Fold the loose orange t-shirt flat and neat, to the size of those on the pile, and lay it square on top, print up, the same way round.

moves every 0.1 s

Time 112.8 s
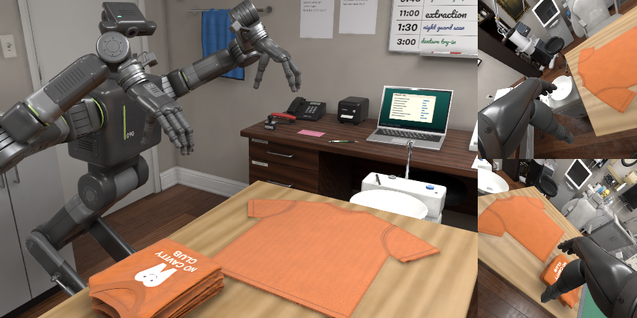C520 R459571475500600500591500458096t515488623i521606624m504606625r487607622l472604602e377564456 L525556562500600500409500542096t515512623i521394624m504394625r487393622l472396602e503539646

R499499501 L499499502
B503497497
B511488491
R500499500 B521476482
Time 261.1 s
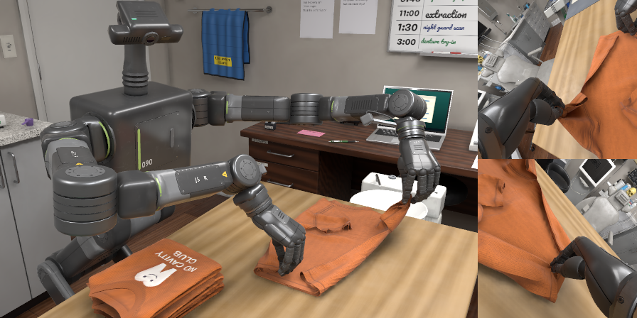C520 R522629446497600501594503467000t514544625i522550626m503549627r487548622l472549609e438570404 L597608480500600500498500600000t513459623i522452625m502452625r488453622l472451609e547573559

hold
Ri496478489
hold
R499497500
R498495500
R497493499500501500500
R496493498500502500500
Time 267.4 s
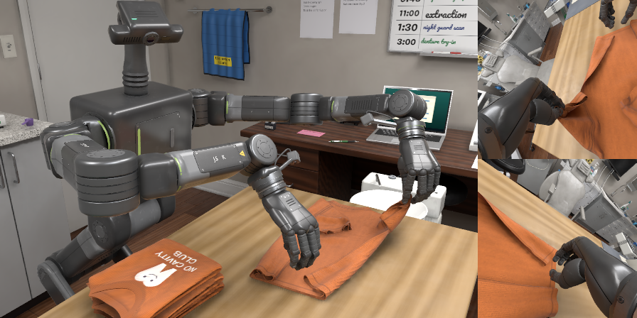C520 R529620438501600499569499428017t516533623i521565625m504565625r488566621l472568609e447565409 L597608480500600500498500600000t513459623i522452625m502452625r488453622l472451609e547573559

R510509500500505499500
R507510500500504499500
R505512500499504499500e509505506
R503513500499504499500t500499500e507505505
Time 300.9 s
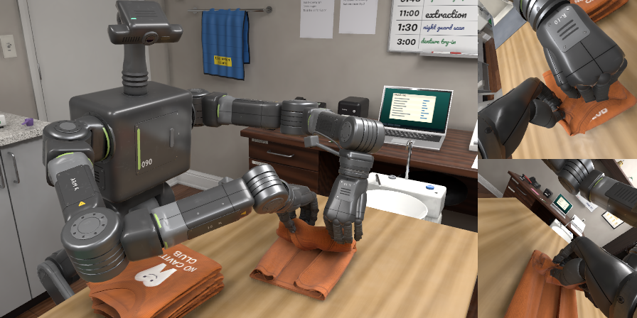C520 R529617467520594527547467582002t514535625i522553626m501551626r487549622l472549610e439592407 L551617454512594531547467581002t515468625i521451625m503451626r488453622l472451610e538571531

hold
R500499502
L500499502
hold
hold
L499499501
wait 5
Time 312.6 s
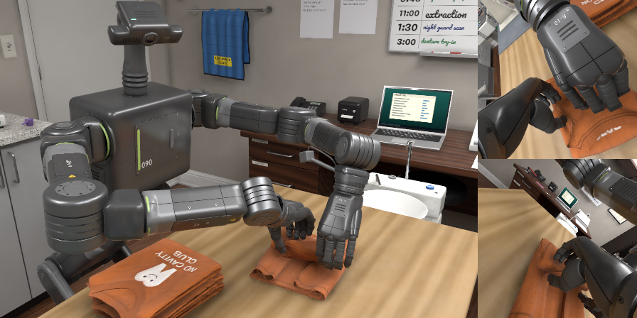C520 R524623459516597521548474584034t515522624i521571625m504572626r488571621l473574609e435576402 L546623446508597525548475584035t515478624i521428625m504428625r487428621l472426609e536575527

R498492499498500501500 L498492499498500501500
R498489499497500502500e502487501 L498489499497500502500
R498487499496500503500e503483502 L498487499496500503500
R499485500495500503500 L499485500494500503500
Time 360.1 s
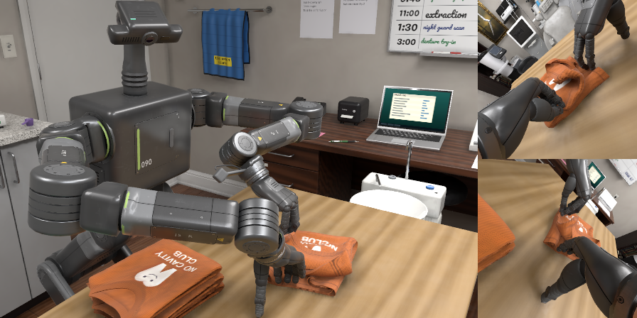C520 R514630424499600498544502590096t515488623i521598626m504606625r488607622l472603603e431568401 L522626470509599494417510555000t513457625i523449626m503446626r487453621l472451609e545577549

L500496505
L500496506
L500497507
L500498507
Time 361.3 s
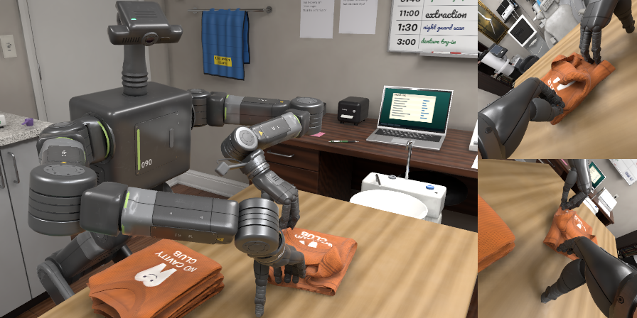C520 R514630424499600498544502590096t515488623i521598626m504606625r488607622l472603603e431568401 L522625476509599495417510555000t513457625i523449626m503446626r487453621l472451609e546576555

hold
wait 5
L500500500
L501501499
L501502499500501500500
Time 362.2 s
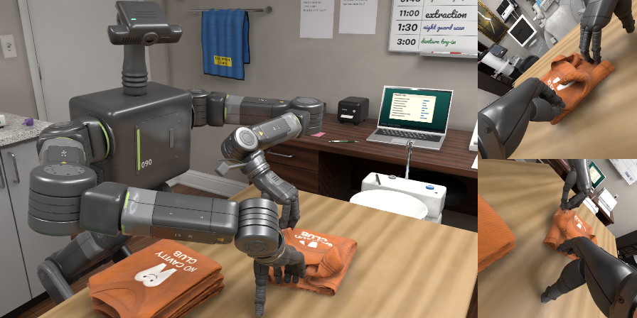C520 R514630424499600498544502590096t515488623i521598626m504606625r488607622l472603603e431568401 L523625476509599495417510555000t513457625i523449626m503446626r487453621l472451609e546576555

Ri501493501 L501502498
L501501499
L501501499499500500500
Ri500493502
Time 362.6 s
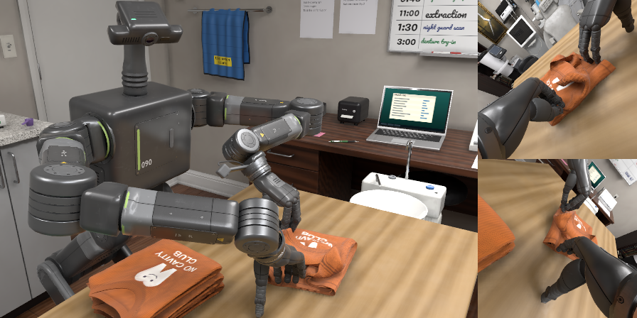C520 R514630424499600498544502590096t515488623i521597626m505606625r488607622l472603603e431568401 L523626475509599495418510556000t513457625i523449626m503446626r487453621l472451609e546577555

Ri500494502m499500500
hold
hold
Ri500495501 L500499500t506464481m502512494r500499501l500499500
Ri500496500 L500499500500499500500t503482492i498503498m501498499r498487504l496490502
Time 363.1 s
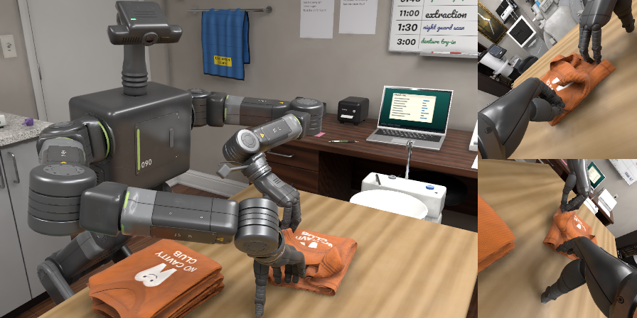C520 R514630424499600498544502590096t515488623i521597627m504606625r488607622l472603603e431568401 L523626475509599494418510556000t514457625i523449626m503446626r487453621l472451609e546577555

Ri500497500 Lt501521503i499474503m500471502r498466505l495467502
Lt501549500i501453501m501459501r500451501l499453496
Ri500497501 L500497500t503558499i500452498m501457498l503460492
Ri500496501 L500495500t501538496i498470496m501475497r502479497l504479493
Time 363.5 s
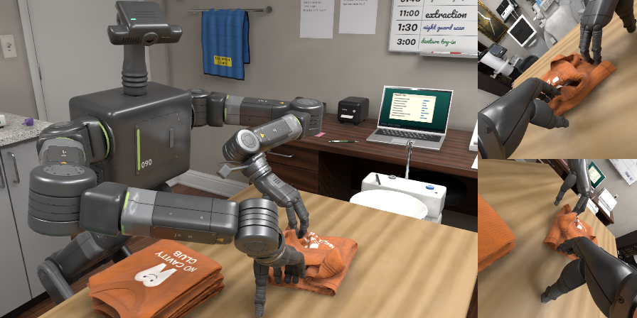C520 R514630424499600498544502590096t515488623i521598626m504606625r488607622l472603603e431568401 L523626475508599494417510555073t515496627i524407628m504408628r486408625l469407608e546577555

L500491501498500500500t500514497m500488497r501489496l503491495
L500489502497500502500m500497499l501497498
L502486504495501504500i500499500l501498499
Ri500495501 L504485504493501505500r500498500
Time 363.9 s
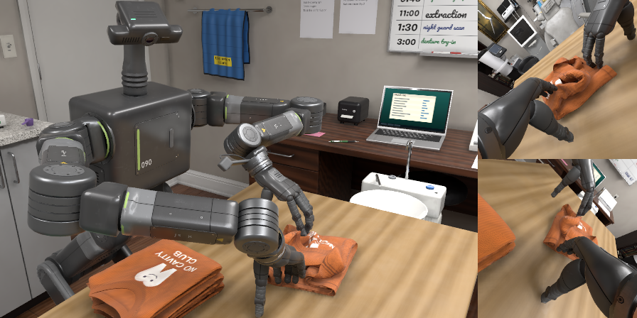C520 R514630424499600498544502590096t515488623i521598626m504606625r488607622l472603603e431568401 L524622475506599490417510555096t515510624i521397625m504397625r487397621l472398603e547576558

L508486504491502505500l500499500
L510488503491503506500e502499530
L514490503492504506500
L516492502492503506500
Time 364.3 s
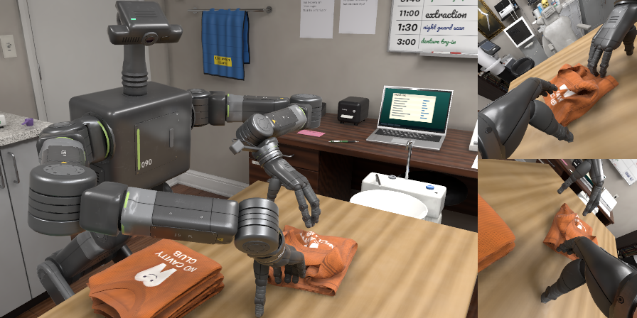C520 R514630424499600498544502590096t515488623i521598626m504606625r488607622l472603603e431568401 L527617475498598479419510557096t515510624i521397625m504397625r487396622l472397603e548576569

Ri500495501 L517496501492502505500
L518498499492502505500
L518499498492502506500
L517500498492503506500
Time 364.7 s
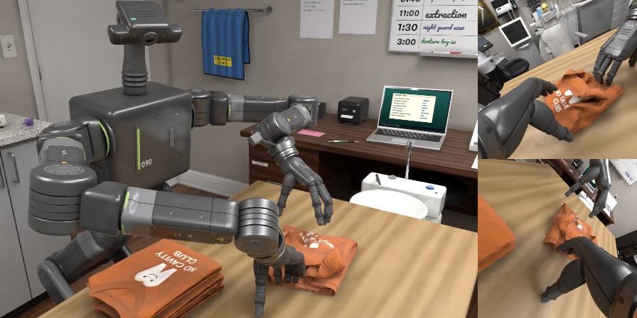C520 R514630424499600498544502590096t515488623i521597626m504606625r488607622l472603603e431568401 L534616475489594469420510559096t515510624i521397625m504397625r487396622l472397603e547579579

L515502497492502505500
L513503497493501505500
Ri500495501 L510504497494502505500
L509504497494503504500
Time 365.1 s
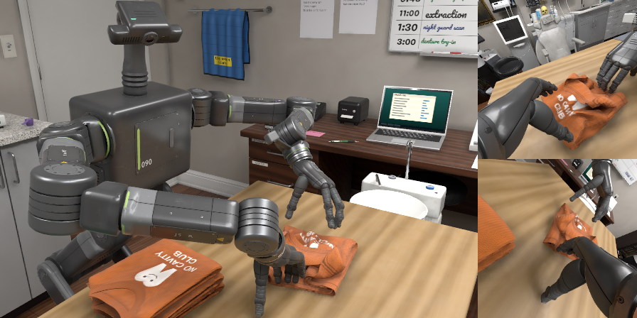C520 R514630424499600498544502590096t515488623i521597626m504606625r488607622l472603603e431568401 L540617473481590460421510560096t515510624i521397625m504397625r487396622l472397603e546582585

Ri500494501 L507505498495502503500
L505505498496501503500
L503505499497500502500
L501504499
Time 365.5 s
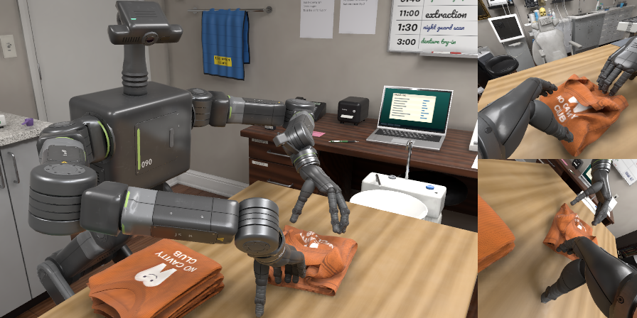C520 R514630424499600498544502590096t515488623i521597626m504606625r488607622l472603603e431568401 L542619472477587456422510561096t515510624i521397625m504397625r487396622l472397603e545584587

L500504500
L499504500
L499504500
L499503500
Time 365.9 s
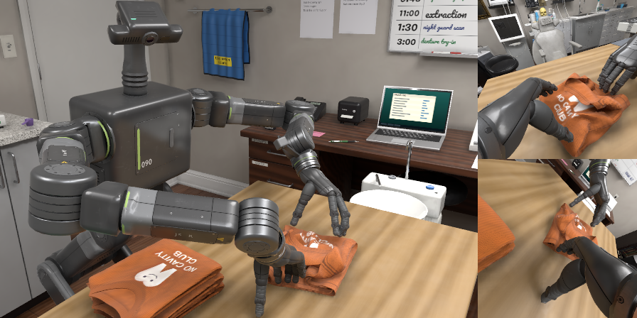C520 R514630424499600498544502590096t515488623i521597626m504606625r488607622l472603603e431568401 L542621472477586455421511561096t515510624i521397625m504397625r487396622l472397603e545585588

L499502500
L499501500
L499501500
hold
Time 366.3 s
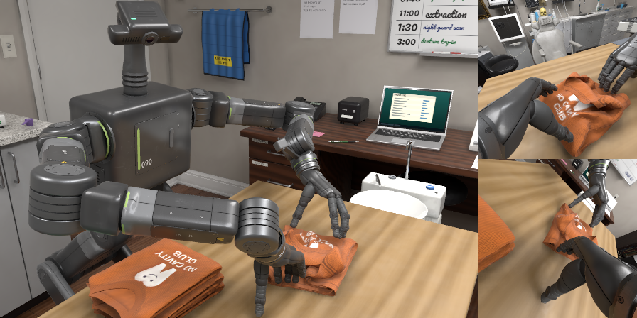C520 R514630424499600498544502590096t515488623i521597626m504606625r488607622l472603603e431568401 L542622472477586455421511561096t515510624i521397625m504397625r487396622l472397603e545586588

hold
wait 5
L498501500
L498503500e500498499
L498505500
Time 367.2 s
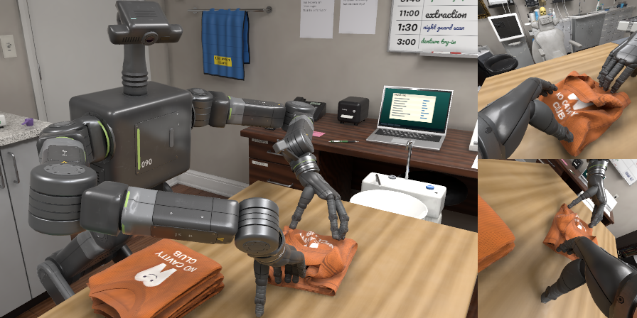C520 R514630424499600498544502590096t515488623i521597626m504606625r488607622l472603603e431568401 L542623472477586455421511561096t515510624i521397625m504397625r487396622l472397603e545586587

L499505500
L499507500
L499507499
L499506499
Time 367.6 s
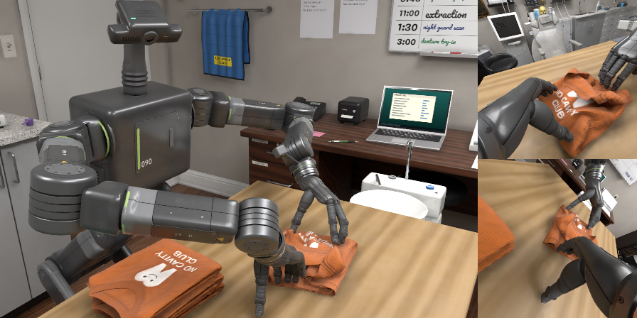C520 R514630424499600498544502590096t515488623i521597626m504606625r488607622l472603603e431568401 L542626472477586455421511561096t515510624i521397625m504397625r487396622l472397603e544587587

L499504500
L499502500
hold
L499500500
Lt501499500
hold
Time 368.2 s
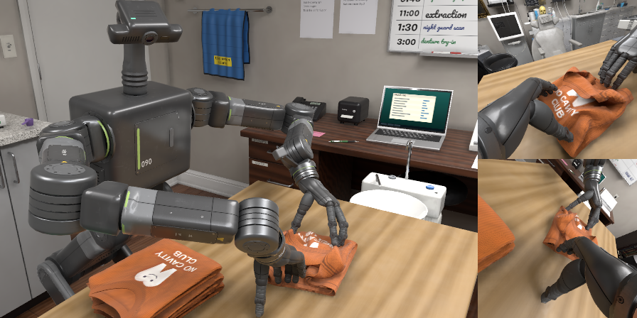C520 R514630424499600498544502590096t515488623i521597626m504606625r488607622l472603603e431568401 L542627472477586455421511561096t515510624i521397625m504397625r487396622l472397603e544588587

hold
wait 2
Ri499495501 L499501499r501501499
hold
L499502499
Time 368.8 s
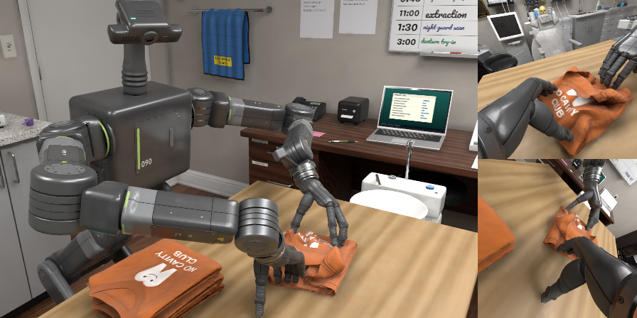C520 R514630424499600498544502590096t515488623i520597626m504606625r488607622l472603603e431568401 L541628472477586455421511561096t516509624i521397625m504397625r488396621l472397603e544588587

L499502499t499500500
R498504499498500501500
Ri500494501 Lt499498500r499500501
L498501499t500496500
Lt500495500
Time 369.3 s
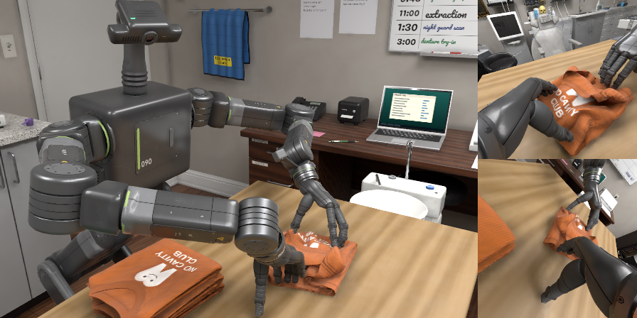C520 R514630424499600498543502590096t515488623i520597626m504606625r488607622l472603603e431568401 L541628471477586455421511561096t515509623i521397625m504397625r488396621l472397603e544588587

Lt500496501
Ri501495501 L499501499
hold
Lt499498500
hold
R498504499
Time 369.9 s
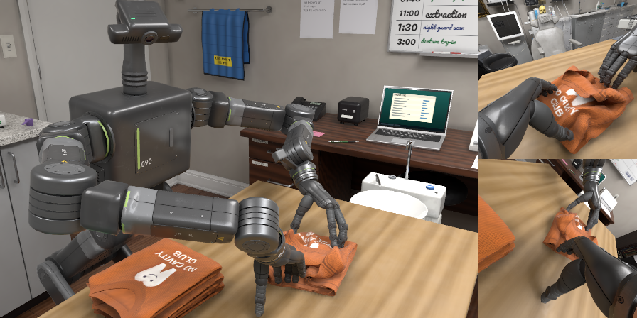C520 R514630424499600498544502590096t515488623i521597626m504606625r488607622l472603603e431568401 L541628471477586455421511561095t516506623i521397625m504397625r488396622l472397603e544589586

Lr500501501
Lt498498500
hold
hold
L499502499
Lr499502500
hold
hold
hold
Lt498498501
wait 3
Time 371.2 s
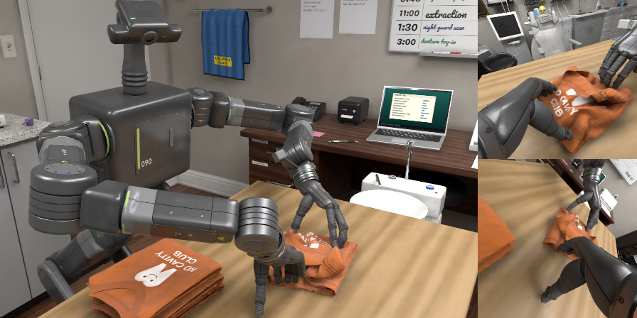C520 R514630424499600498544502590096t515488623i521597626m504606625r488607622l472603603e431568401 L541628471477586455421511561095t516507624i521397625m504397625r487396622l472397603e544589586

Lr500501500
R498501499 Lt497498500
R497496498497500502500
R497491498496500502500
R497486500496500502500
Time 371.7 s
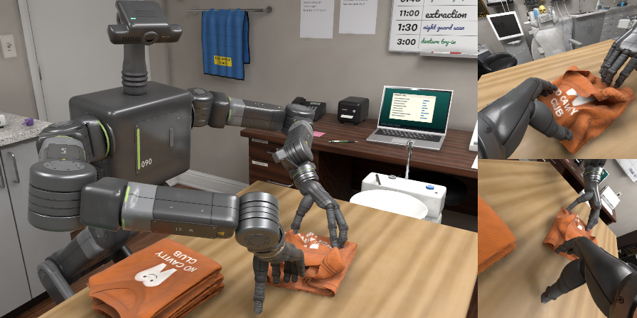C520 R513629423498600496544505590096t515488623i521593627m504606625r488607622l472603603e431567401 L541628471477586455421510561095t515507624i521397625m504397625r488396621l472397603e544589586

R497482501496500502500 Lt498498500
R497480502496499502500i500509498
R497478503496499502500i500512497
R496476506496500502500i500512497e501481503
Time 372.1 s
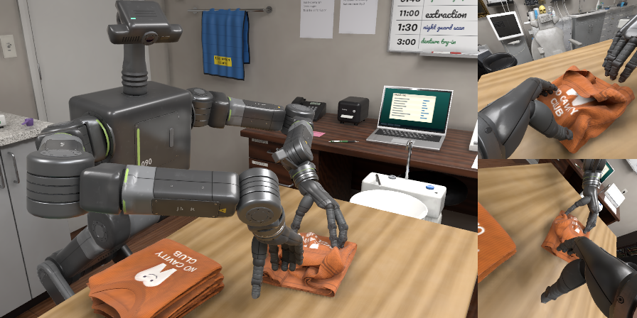C520 R512620424495599490543512590096t515488623i521601625m504606625r488607622l472603603e431562402 L541628471477586455421510561095t515506624i521397625m504397625r488396621l472397603e544589586

R495475507495500502500
R495477508495500502500
R496479510495500503500i500501500 Lr499501501
R497482512496500502500
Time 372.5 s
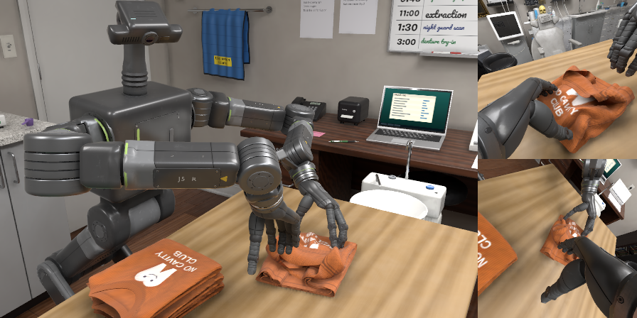C520 R510612427492598483542519589096t515488623i521606624m504606625r488607622l472603603e431554403 L541628471477586455421511561095t515506624i521397625m504397625r487396622l472397603e544589586

R499485517497500502500
R502487522497500502500
R505489527497500502500e513486510
R506491529497500501500e515486511
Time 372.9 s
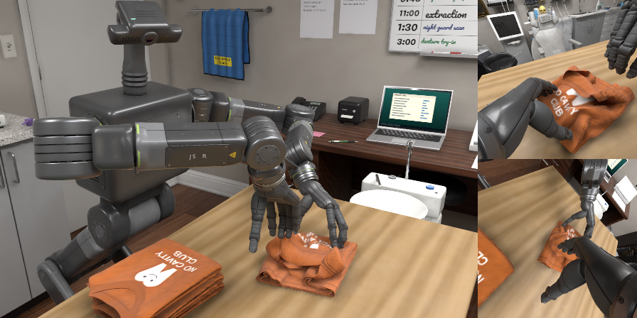C520 R511607436489597479542524588096t515488623i521606624m504606625r488607622l472603603e434550406 L541628471477586455421511561095t515506624i521397625m504397625r487396622l472397603e544589586

R507495529497500501500e515489511 Lr500501500
R508498528498500501500e517493511
R509502526498500501500
R509502525
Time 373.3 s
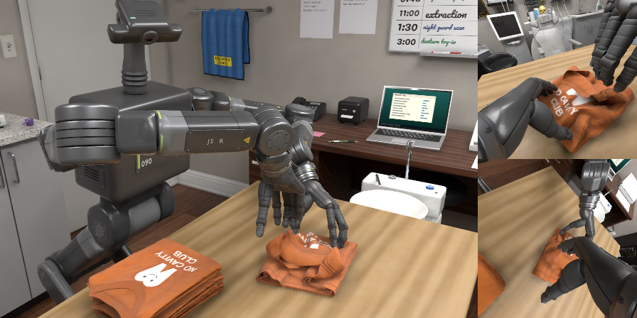C520 R515607447487596475541528587096t515488623i521606624m504606625r488607622l472603603e441546410 L541628471477586455421511561095t515506624i521397625m504397625r488396622l472397603e544588586

R508504523499500500500
R506504519499500500500
R504508514 Lt498499500
R503513510
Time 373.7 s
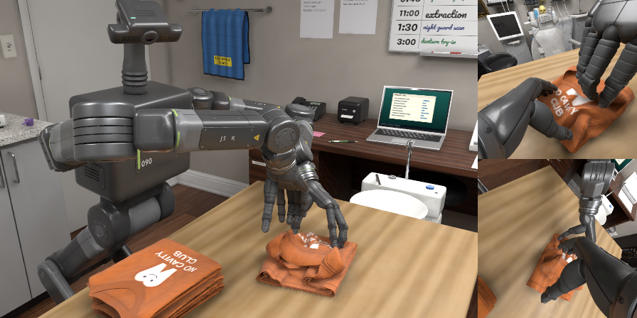C520 R518609454487596474541529586096t515488623i521606624m504606625r488607622l472603603e446546413 L541628471477586455421511561095t515506624i521397625m504397625r488396622l472397603e544589586

R502517506500500500500e508504504
R501518503
R499516500
R498514499
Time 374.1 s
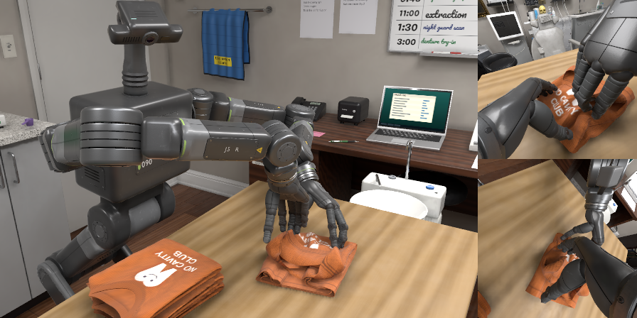C520 R518616455487596474541529586096t515488623i521606624m504606625r488607622l472603603e449548414 L541628471477586455421511561095t516506624i521397625m504397625r488396622l472397603e544589586

R498510498
hold
hold
L498502500
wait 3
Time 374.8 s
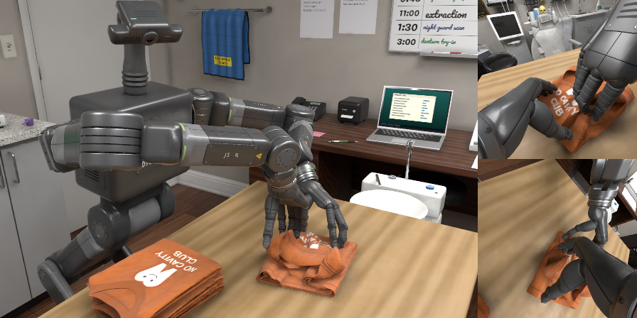C520 R518618455487596474541529586096t515488623i521606624m504606625r488607622l472603603e449550414 L541628471477586455421511561095t515506624i521397625m504397625r488396621l472397603e544589586

R498498497
R496497494
R495497491
R494497490
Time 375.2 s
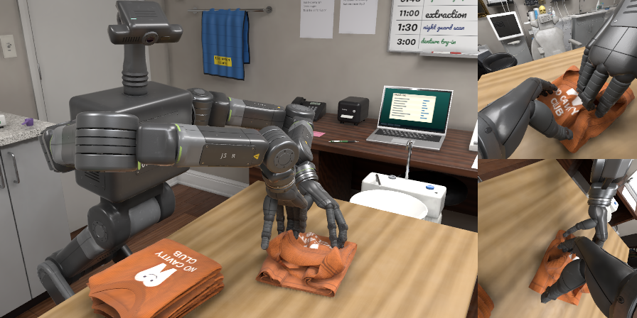C520 R517618453487596474541529586096t515488623i521606624m504606625r488607622l472603603e447550413 L541628471477586455421511561094t515506624i521397625m504397625r488396621l472397603e544589586

R494497489501500499500
R494497488 Lr499502501
R493498487
R493499487500501500500e491498495
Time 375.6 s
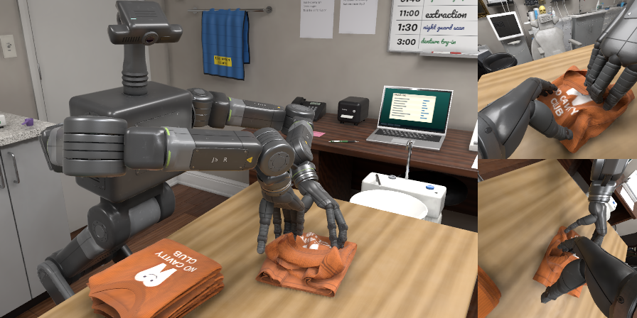C520 R515617448488596475542528586096t515488623i521606624m504606625r488607622l472603603e443551410 L541628471477586455421511561094t515506624i521397625m504397625r487396622l472397603e544589586

R492500486
R492500486
R492502486
R492502486
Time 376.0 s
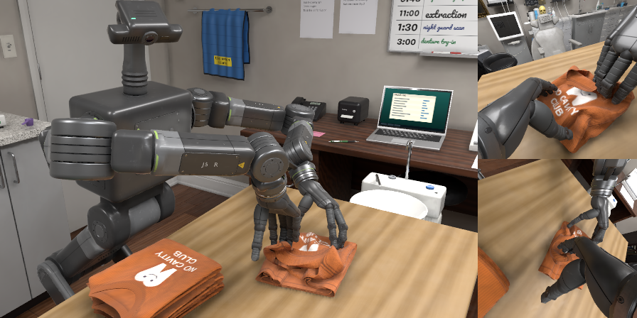C520 R512618442488596475542528586096t515488623i521606624m504606625r488607622l472603603e439551408 L541628471477586455421511561094t515506624i521397625m504397625r487396622l472397603e544589586

R492502486 Lr500502500
R492501487
R492501487501500500500
R492502488
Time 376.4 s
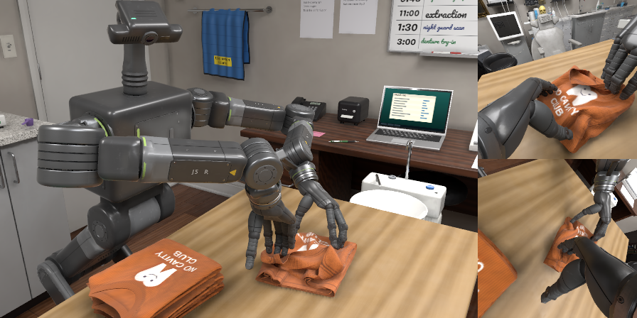C520 R509619437488596475542528586096t515488623i521606624m504606625r488607622l472603603e435552405 L541628471477586455421511561094t515506624i521397625m504397625r488396621l472397603e544589586

R493502488501500499500
R494501490e494501497
R495501491e494498498 L499502500t499499500
R496500493e495501498
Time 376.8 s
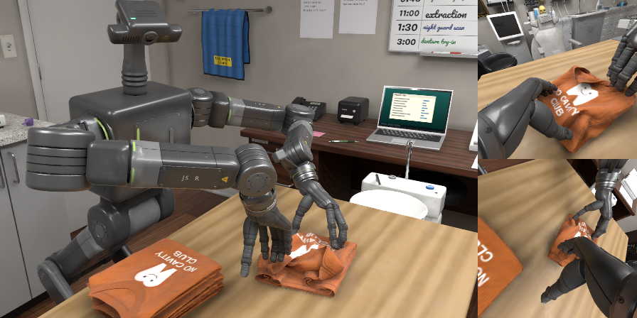C520 R507620432489596476542526587096t515488623i521606624m504606625r488607622l472603603e432553404 L541629471477586455421511561094t515506624i521397625m504397625r488396621l472397603e544589586

R497500496e496502498
Re500500500
hold
hold
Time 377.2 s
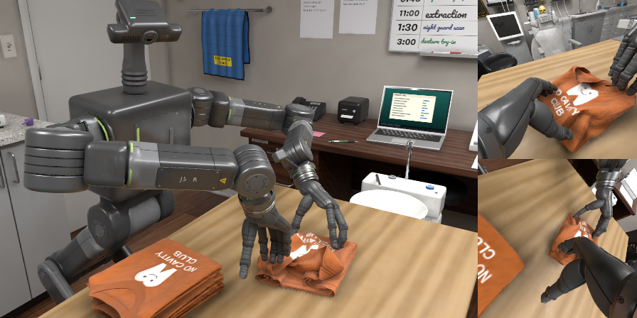C520 R507620432489596476542527587096t515488623i521606624m504606625r488607622l472603603e431553403 L541628471477586455421511561094t516506624i521397625m504397625r488396621l472397603e544588586

Lt498499500
hold
Lr499502501
hold
hold
hold
hold
hold
hold
hold
hold
hold
hold
Lt497499500
hold
Lr500501500
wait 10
Lt498499500
hold
Lr499502501
hold
hold
hold
hold
hold
hold
hold
Lr500501500
hold
hold
hold
hold
hold
hold
hold
hold
Lt499499500
hold
hold
hold
Lt498499500
hold
hold
Lr499502500
hold
hold
hold
Lr499501501
hold
hold
hold
hold
Lr500502501
R499500500
R498502498501500500500
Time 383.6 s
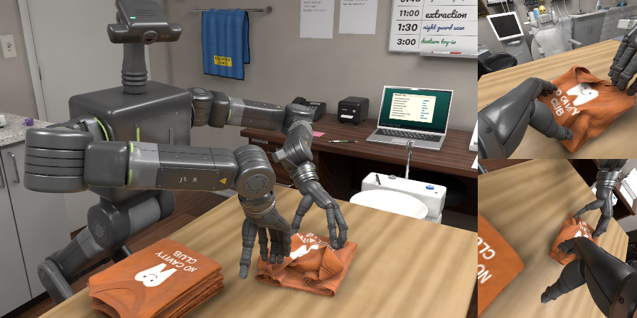C520 R507620432489596476542526587096t515488623i521606624m504606625r488607622l472603603e431553403 L541628471477586455421511561095t516506624i521397625m504397625r488396622l472397603e544588586

R497505496
R496505494501500499500
R496504494501500499500
R496501496
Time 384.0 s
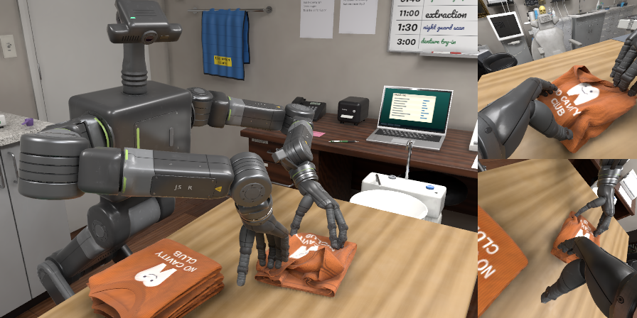C520 R505622430489597478543525587096t515488623i521606624m504606625r488607622l472603603e429555402 L541628471477586455421511561095t516506624i521397625m504397625r488396622l472397603e544588586

R497499497501500500500 Lt497499500
R498494498
R499489498 Lr499501500
R501485501500499500500
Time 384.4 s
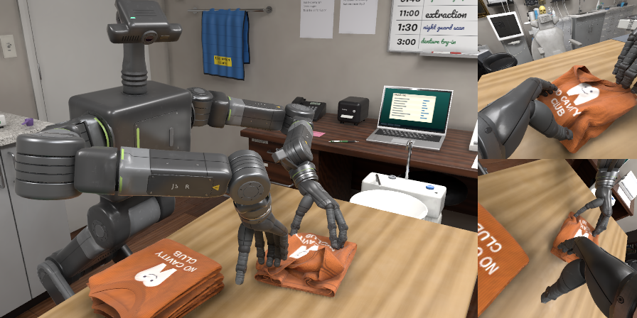C520 R505619429489597478543524587096t515488623i521606624m504606625r488607622l472603603e428555402 L541628471477586455421511561095t515506624i521397625m504397625r487396622l472397603e544588586

R503482504
R507480508500498500500
R511480511500497500500e513490507
R514484514501497500500e517491508
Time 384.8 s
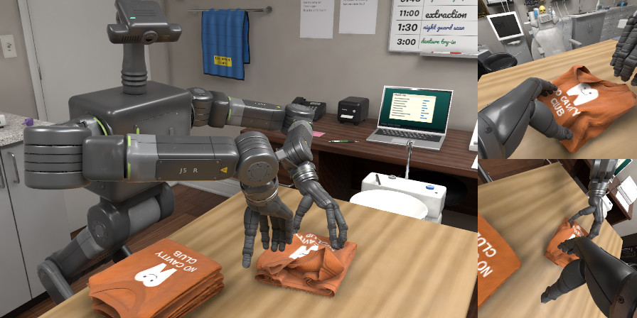C520 R508613431490597478540524588096t515488623i521606624m504606625r488607622l472603603e431552403 L541628471477586455421511561095t515506624i521397625m504397625r487396622l472397603e544589586

R516488515501496500500e519494510 Lt498499500
R520491516501495499500
R523494518501495499500 Lr500502500
R524496518502495499500
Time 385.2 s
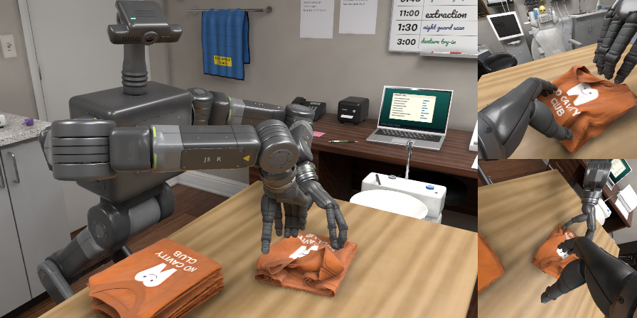C520 R517609439492598480534522591096t515488623i521606624m504606625r488607622l472603603e440551408 L541628471477586455421511561095t515506624i521397625m504397625r487396621l472397603e544589586

R525497516502494499500
R526500514502494499500
R525503512502495499500e527506517
R524507510502496499500e524506517
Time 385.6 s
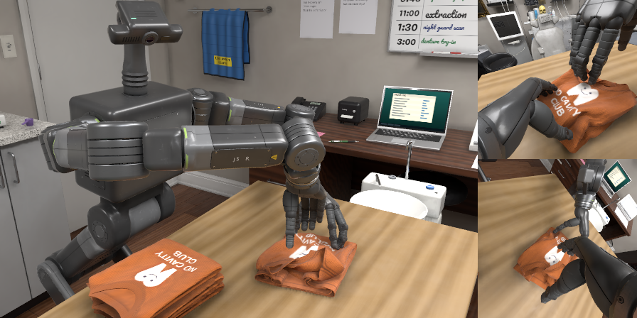C520 R528610444494598482527519594096t515488623i521606624m504606625r488607622l472603603e451554414 L541629471477586455421510561095t515506624i521397625m504397625r488396621l472397603e544589586

R521509506502496499500e521510515
R515510502501497499500
R509511499501498499500
R504510498500498499500 Lr499501501
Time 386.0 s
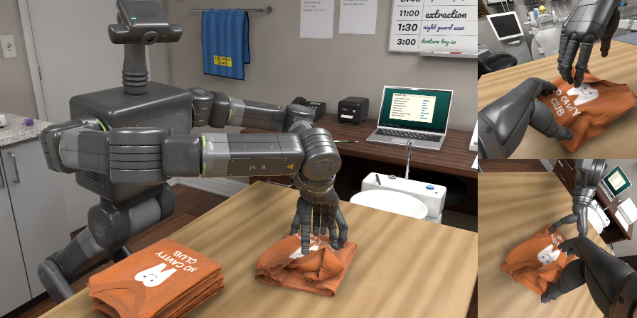C520 R534614445496599484524517596096t515488623i521606624m504606625r488607622l472603603e457557419 L541628471477586455421511561095t516506624i521397625m504397625r488396621l472397603e544589586

R502510498
R501510498500499500500
R500509498
R500505499
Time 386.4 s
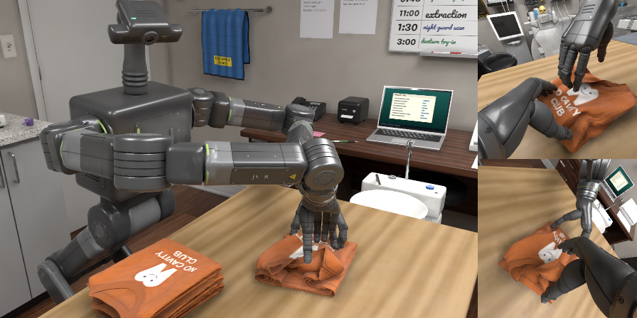C520 R535618444496599484522517596096t515488623i521606624m504606625r488607622l472603603e459560419 L541628471477586455421511561094t516506624i521397625m504397625r487396622l472397603e544589586

hold
R499500500
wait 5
R499498497499500500500
R499498494
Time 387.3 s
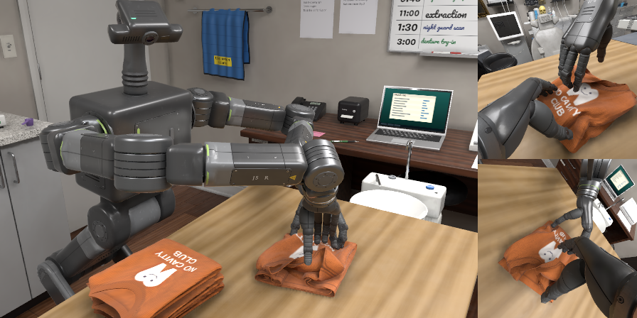C520 R535619444496598483522518596096t515488623i521606624m504606625r488607622l472603603e459561419 L541628471477586455421511561094t515506624i521397625m504397625r487396622l472397603e544589586

R499498492498499500500
R499499490498499500500
R500499489498499501500
R500499488498500501500 Lr500502500
